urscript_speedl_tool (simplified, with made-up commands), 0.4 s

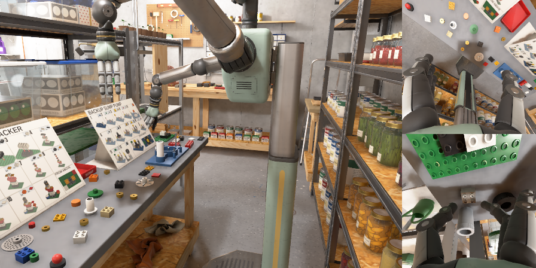R -315 449 1859, -19 98 9, -42 0 -91, 45, tips 0 -32 145, 23 96 135, 0 31 147, -23 103 129. L -303 105 1009, 0 100 0, -30 0 95, 126, tips 0 76 145, 23 -74 147, 0 -74 147, -23 -74 147. Base. Camera 502, 0 25 97, 100 -1 0

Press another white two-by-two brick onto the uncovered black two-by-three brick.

right: speedl(in_tool([0.007, -0.001, 0.037, 0.02, -0.01, 0.00]), a=5)
right: rq_move(164)
right: set_thumb([0.000, 0.000, 0.000])
right: set_index([0.000, 0.004, -0.003])
right: set_middle([0.000, -0.003, 0.000])
right: set_ring([0.000, 0.000, 0.000])
left: speedl(in_tool([0.000, 0.000, 0.000, 0.00, 0.00, 0.00]), a=5)
left: rq_move(0)
left: set_thumb([0.000, 0.000, 0.000])
left: set_index([0.000, 0.000, 0.000])
left: set_middle([0.000, 0.000, 0.000])
left: set_ring([0.000, 0.000, 0.000])
set_base([0.000, 0.000, 0.000])
